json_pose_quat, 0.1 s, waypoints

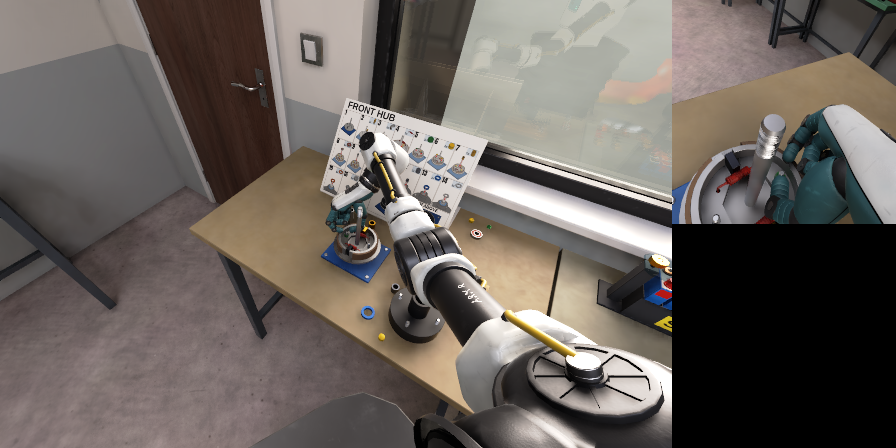R 517 -301 66, -34 18 -92, 44 90 1, 7, tips 18 31 107, 18 62 108, 6 44 74, -10 40 65, -22 39 59. Base. Head -27 46. Camera 70 -41 653, 61 -31 -73, -45 -89 0
{"arm": {"position": [0.517, -0.301, 0.066], "rotation": [0.188, -0.221, -0.956, -0.051], "gripper": 0.007, "thumb": [0.018, 0.031, 0.107], "index": [0.018, 0.062, 0.108], "middle": [0.006, 0.044, 0.074], "ring": [-0.010, 0.040, 0.065], "little": [-0.022, 0.039, 0.059]}, "base": [0.000, 0.000, 0.000], "head": [-0.472, 0.804]}

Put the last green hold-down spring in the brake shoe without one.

{"arm": {"position": [0.518, -0.302, 0.078], "rotation": [0.187, -0.221, -0.956, -0.053], "index": [0.018, 0.062, 0.107], "middle": [0.006, 0.044, 0.073], "ring": [-0.010, 0.040, 0.066], "little": [-0.021, 0.039, 0.059]}, "base": [0.000, 0.000, 0.001], "head": [-0.475, 0.804]}
